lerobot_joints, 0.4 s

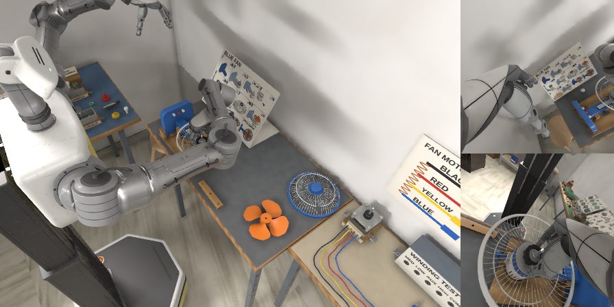R joints 76 11 -73 68 111 -91 -100, 543 96 936, 0 0 -100, -98 20 0, 30, tips 13 19 134, 17 82 135, 7 48 78, -11 44 69. L joints 45 87 -8 130 84 -93 53, 529 385 1314, 0 0 -100, -100 0 0, 104, tips 9 10 133, 25 -112 135, 7 -113 135, -11 -113 131. Torso joints 814. Base. Camera 122 -718 1959, 36 52 -77, 83 -56 1
{"right_j1.pos": 75.7, "right_j2.pos": 10.9, "right_j3.pos": -72.5, "right_j4.pos": 67.9, "right_j5.pos": 111.5, "right_j6.pos": -91.0, "right_j7.pos": -99.7, "right_grip.pos": 29, "right_thumb_x.pos": 13.3, "right_thumb_y.pos": 18.5, "right_thumb_z.pos": 133.9, "right_index_x.pos": 16.7, "right_index_y.pos": 81.9, "right_index_z.pos": 135.3, "right_middle_x.pos": 6.7, "right_middle_y.pos": 47.7, "right_middle_z.pos": 78.0, "right_ring_x.pos": -10.6, "right_ring_y.pos": 43.7, "right_ring_z.pos": 69.1, "left_j1.pos": 44.9, "left_j2.pos": 87.3, "left_j3.pos": -7.9, "left_j4.pos": 130.1, "left_j5.pos": 84.3, "left_j6.pos": -92.8, "left_j7.pos": 52.7, "left_grip.pos": 100, "left_thumb_x.pos": 8.8, "left_thumb_y.pos": 9.9, "left_thumb_z.pos": 133.1, "left_index_x.pos": 24.9, "left_index_y.pos": -112.5, "left_index_z.pos": 134.8, "left_middle_x.pos": 6.5, "left_middle_y.pos": -112.6, "left_middle_z.pos": 135.3, "left_ring_x.pos": -11.4, "left_ring_y.pos": -113.3, "left_ring_z.pos": 131.3, "t1.pos": 813.9, "forward.pos": 0.0, "left.pos": 0.0, "turn_left.pos": 0.0}

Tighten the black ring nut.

{"right_j1.pos": 70.5, "right_j2.pos": 25.1, "right_j3.pos": -74.3, "right_j4.pos": 90.9, "right_j5.pos": 101.3, "right_j6.pos": -59.9, "right_j7.pos": -51.1, "right_grip.pos": 14, "right_thumb_x.pos": 14.3, "right_thumb_y.pos": 30.5, "right_thumb_z.pos": 131.9, "right_index_x.pos": 17.7, "right_index_y.pos": 70.9, "right_index_z.pos": 133.3, "right_middle_x.pos": 6.7, "right_middle_y.pos": 47.8, "right_middle_z.pos": 72.9, "right_ring_x.pos": -10.6, "right_ring_y.pos": 43.7, "right_ring_z.pos": 64.4, "left_j1.pos": 44.9, "left_j2.pos": 87.4, "left_j3.pos": -7.8, "left_j4.pos": 129.9, "left_j5.pos": 84.4, "left_j6.pos": -92.8, "left_j7.pos": 52.6, "left_grip.pos": 100, "left_thumb_x.pos": 8.8, "left_thumb_y.pos": 9.9, "left_thumb_z.pos": 133.1, "left_index_x.pos": 24.9, "left_index_y.pos": -112.5, "left_index_z.pos": 134.8, "left_middle_x.pos": 6.5, "left_middle_y.pos": -112.6, "left_middle_z.pos": 135.3, "left_ring_x.pos": -11.4, "left_ring_y.pos": -113.3, "left_ring_z.pos": 131.3, "t1.pos": 812.9, "forward.pos": 0.1, "left.pos": 0.1, "turn_left.pos": 0.0}
